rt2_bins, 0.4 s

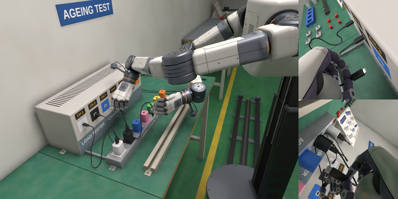R 526 126 146, 98 -16 -11, 16 99 0, 0, tips 17 37 107, 19 52 109, 7 45 62, -10 44 55, -22 42 51. L 678 117 123, 18 -2 -98, -29 -96 -3, 0, tips 18 -40 106, 20 -54 108, 7 -45 62, -11 -43 56, -22 -42 51. Base. Camera 397 874 608, 15 -86 -49, -99 -14 -7

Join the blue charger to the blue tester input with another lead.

0 128 128 128 128 128 128 255 128 128 128 128 128 128 128 128 128 128 128 128 128 128 128 144 125 127 154 132 139 255 128 126 127 129 130 126 128 128 128 128 128 128 128 128 128 128 128 128
